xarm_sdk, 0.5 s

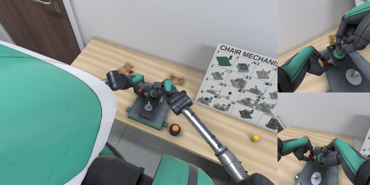R 472 -31 925, 1 59 -81, 100 0 1, 0, tips 19 39 123, 17 53 124, 6 44 73, -10 41 64, -22 40 58. L 475 38 877, 0 -26 -96, -100 0 0, 5, tips 15 -31 125, 16 -59 126, 7 -45 62, -10 -44 56, -22 -42 51. Base. Camera 9 -166 1664, 49 23 -84, 41 -91 -1
right.set_servo_cartesian([471.8, -31.3, 924.8, 179.3, -35.9, 90.7])
right.set_gripper_position(0)
right.move_thumb(18.7, 39.2, 123.3)
right.move_index(16.9, 52.8, 123.8)
right.move_middle(6.4, 43.6, 72.9)
right.move_ring(-9.8, 40.6, 64.1)
right.move_little(-21.6, 39.9, 57.8)
left.set_servo_cartesian([474.9, 37.5, 877.2, -179.9, -15.3, -89.7])
left.set_gripper_position(49)
left.move_thumb(14.9, -31.4, 124.8)
left.move_index(15.6, -58.9, 126.0)
left.move_middle(6.9, -44.9, 62.0)
left.move_ring(-9.8, -43.6, 55.6)
left.move_little(-22.4, -41.7, 50.8)
base.move(0.0, 0.0, 0.0)

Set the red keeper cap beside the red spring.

right.set_servo_cartesian([469.9, -39.5, 927.2, 179.3, -34.9, 90.2])
right.set_gripper_position(90)
right.move_thumb(14.7, 27.3, 124.3)
right.move_index(14.9, 66.8, 125.9)
right.move_middle(6.4, 43.6, 73.9)
right.move_ring(-9.8, 40.6, 64.3)
right.move_little(-20.6, 38.8, 58.8)
left.set_servo_cartesian([479.8, 41.5, 888.2, -180.0, -15.3, -89.7])
left.set_gripper_position(0)
left.move_thumb(16.3, -41.5, 121.8)
left.move_index(17.0, -49.9, 123.0)
left.move_middle(6.9, -44.9, 63.2)
left.move_ring(-9.8, -42.9, 56.7)
left.move_little(-22.1, -41.6, 50.9)
base.move(0.1, 0.0, 0.0)
